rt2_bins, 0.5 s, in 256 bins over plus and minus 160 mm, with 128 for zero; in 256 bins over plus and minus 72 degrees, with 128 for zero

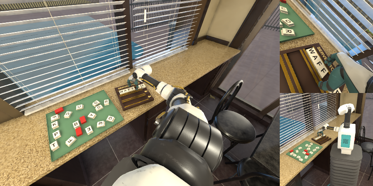R 454 -594 61, 1 1 -100, 100 -8 0, 61, tips 15 9 124, 24 85 126, 6 85 125, -10 40 66, -22 39 59. Base. Head -56 46. Camera 36 -74 676, 39 -57 -72, -83 -56 0

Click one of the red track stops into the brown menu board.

0 174 224 127 128 129 198 92 128 128 128 128 128 128 128 128 128 128 128 128 128 128 128 128 128 128 128 128
